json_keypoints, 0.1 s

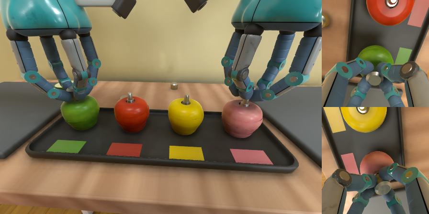R 335 -128 75, 2 1 -100, 47 -88 0, 10, tips 0 -6 118, 15 0 122, 0 18 123, -7 0 118. L 364 119 70, 1 -1 -100, -64 -77 1, 12, tips 0 11 122, 12 0 122, 0 -14 122, -13 0 122. Base. Head -2 30. Camera 167 -3 153, 87 -3 -50, -3 -100 0
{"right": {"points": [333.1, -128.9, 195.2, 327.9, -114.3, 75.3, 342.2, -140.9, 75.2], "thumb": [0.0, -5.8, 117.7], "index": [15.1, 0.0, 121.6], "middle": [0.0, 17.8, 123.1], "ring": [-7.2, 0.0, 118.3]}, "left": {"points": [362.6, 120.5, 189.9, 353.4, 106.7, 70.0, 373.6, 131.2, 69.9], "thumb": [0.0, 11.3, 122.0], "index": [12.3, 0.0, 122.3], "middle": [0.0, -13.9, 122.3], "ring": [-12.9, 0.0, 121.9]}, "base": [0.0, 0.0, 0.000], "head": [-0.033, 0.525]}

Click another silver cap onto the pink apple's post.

{"right": {"points": [335.9, -129.0, 198.9, 330.8, -119.7, 79.0, 340.4, -137.6, 78.9], "thumb": [0.0, 12.8, 102.9], "index": [-23.8, 0.0, 89.2], "middle": [0.0, -23.3, 88.0], "ring": [21.8, 0.0, 92.4]}, "left": {"points": [364.4, 120.5, 190.6, 359.0, 111.2, 70.7, 371.7, 126.7, 70.5], "thumb": [0.0, -16.5, 100.4], "index": [-26.2, 0.0, 86.4], "middle": [0.0, 24.9, 87.6], "ring": [25.2, 0.0, 87.2]}, "head": [-0.030, 0.524]}
